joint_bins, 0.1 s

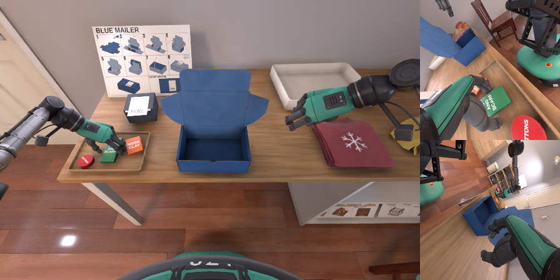R joints 23 64 -18 108 99 -70 -85, 456 -259 204, 40 6 -91, -14 99 0, 36, tips 15 21 124, 24 72 125, 6 72 125, -10 40 66, -21 39 60. L joints 46 41 -36 45 89 -87 -107, 489 374 20, 0 1 -100, 4 100 1, 67, tips 15 -5 124, 24 -88 125, 6 -88 125, -10 -40 67, -21 -39 59. Torso joints 316. Base. Head 0 49. Camera 102 0 585, 61 0 -79, 0 -100 0

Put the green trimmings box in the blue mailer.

128 128 128 128 128 128 128 96 128 128 128 128 128 128 128 128 128 128 128 128 128 128 128 128 128 128 128 128 128 128 161 128 122 128 128 133 128 128 132 128 128 128 128 128 128 128 128 128 128 128 128 128
